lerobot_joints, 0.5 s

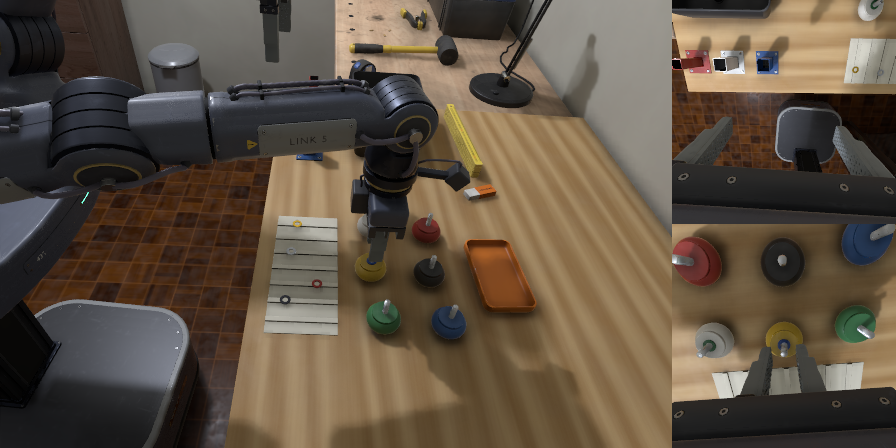R joints -15 83 7 13 -26 90 13, 683 -37 65, 0 0 -100, 7 -100 0, 25. L joints -11 23 -3 77 -19 83 11, 498 223 253, 0 0 -100, 0 -100 0, 110. Torso joints 506. Camera 626 -492 551, -1 71 -70, 100 7 7
{"right_j1.pos": -15.3, "right_j2.pos": 82.7, "right_j3.pos": 7.1, "right_j4.pos": 12.9, "right_j5.pos": -25.9, "right_j6.pos": 90.5, "right_j7.pos": 13.4, "right_grip.pos": 23, "left_j1.pos": -11.2, "left_j2.pos": 23.4, "left_j3.pos": -3.1, "left_j4.pos": 77.3, "left_j5.pos": -18.8, "left_j6.pos": 82.7, "left_j7.pos": 11.3, "left_grip.pos": 100, "t1.pos": 505.7}

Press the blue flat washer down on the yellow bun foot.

{"right_j1.pos": -14.8, "right_j2.pos": 65.5, "right_j3.pos": 7.0, "right_j4.pos": 35.7, "right_j5.pos": -25.2, "right_j6.pos": 86.0, "right_j7.pos": 17.2, "right_grip.pos": 23, "left_j1.pos": -11.2, "left_j2.pos": 23.4, "left_j3.pos": -3.1, "left_j4.pos": 77.3, "left_j5.pos": -18.8, "left_j6.pos": 82.7, "left_j7.pos": 11.3, "left_grip.pos": 100, "t1.pos": 505.7}
